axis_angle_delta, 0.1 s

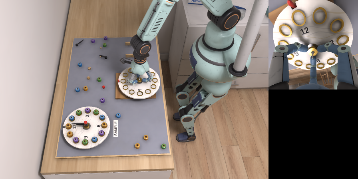R 404 185 58, 0 0 -100, -77 -64 -1, 29, tips 0 -23 132, 19 10 133, -19 12 133. Base. Camera 469 1031 1126, -3 -59 -81, -100 4 0

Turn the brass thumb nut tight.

position: 0.0 0.0 0.0; rotation: 0.00 0.01 1.00 2.0; gripper: 3.0; thumb: 0.0 0.0 0.0; index: 0.1 0.2 0.0; middle: 0.0 0.0 0.0
base: 0.0 0.0 0.0
